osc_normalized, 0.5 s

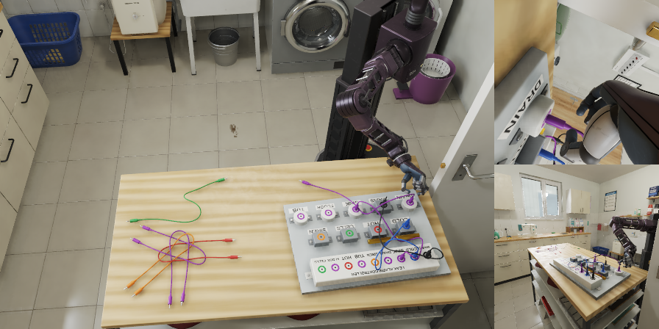R 443 -434 77, 51 -79 -35, 85 53 6, 13, tips 15 22 91, 14 57 92, 5 36 62, -8 34 54, -18 33 50. Base. Camera 717 -1447 1427, -46 40 -79, 68 73 -3

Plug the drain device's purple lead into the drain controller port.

[-0.095, 0.153, 0.342, 0.000, 0.000, 0.000, 0.68, 0.000, 0.000, 0.000, 0.000, 0.000, 0.000, 0.000, 0.000, 0.000, 0.000, 0.000, 0.012, 0.000, 0.000, 0.000, 0.000, 0.000, 0.000]
